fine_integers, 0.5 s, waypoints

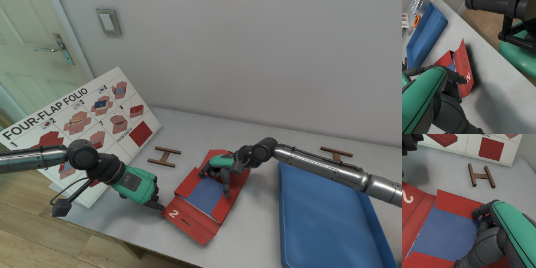R 441 -9 785, -29 18 -94, 61 79 -4, 71, tips 17 -11 123, 15 106 123, 6 44 74, -10 40 66, -19 35 61. L 352 185 828, 23 7 -97, 27 96 13, 67, tips 15 9 124, 15 -103 125, 6 -43 74, -10 -40 66, -19 -34 61. Base. Head 4 38. Camera 132 6 1316, 72 6 -70, 7 -100 -1
44094,-945,78466,-9135,-26414,-1081,7108,1650,-1097,12345,1534,10646,12342,626,4377,7419,-985,4028,6638,-1946,3459,6079,35219,18515,82762,4157,28890,1449,6717,1479,930,12363,1490,-10254,12474,610,-4318,7396,-953,-3995,6594,-1945,-3410,6058,0,0,0,704,6627

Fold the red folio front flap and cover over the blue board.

43986,-1004,78078,-9153,-26368,-969,6923,1639,-1031,12405,1445,10464,12337,625,4378,7428,-994,4037,6635,-1887,3458,6077,35225,18844,80026,8199,26072,896,6733,1464,901,12362,1484,-10274,12468,611,-4319,7405,-967,-3983,6521,-1901,-3414,6071,-7,-12,0,698,6626
